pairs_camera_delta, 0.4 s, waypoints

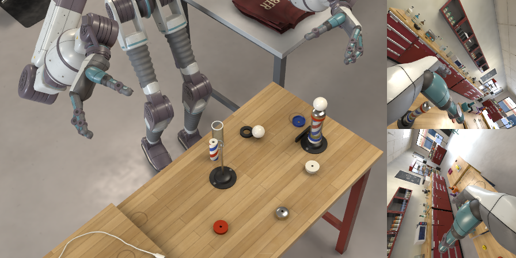R -216 -46 1409, 58 65 -49, -73 68 5, 119, tips 21 -14 152, 30 130 154, 6 130 155. L 412 -253 1741, -69 64 -34, -71 -50 50, 119, tips 21 13 152, 30 -130 154, 6 -130 154. Base. Camera 1565, -6 -64 -77

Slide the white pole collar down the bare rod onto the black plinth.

R: position x=+1 y=+0 z=+0 | L: position x=+1 y=+0 z=+0 | base forward=-81 left=-16 turn_left=+0.0
